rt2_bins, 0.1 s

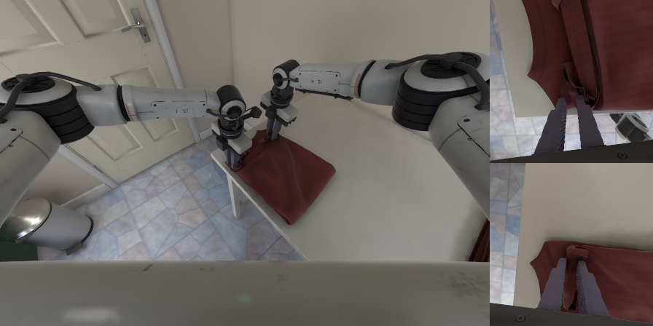R 626 -111 830, 12 1 -99, -77 -64 -10, 18. L 487 47 826, 6 5 -100, -73 -68 -7, 17. Base. Head 0 55. Camera 142 0 1313, 57 0 -82, 0 -100 0

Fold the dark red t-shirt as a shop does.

0 131 131 128 129 125 128 219 131 129 128 130 126 131 221 128 128 128 128 128
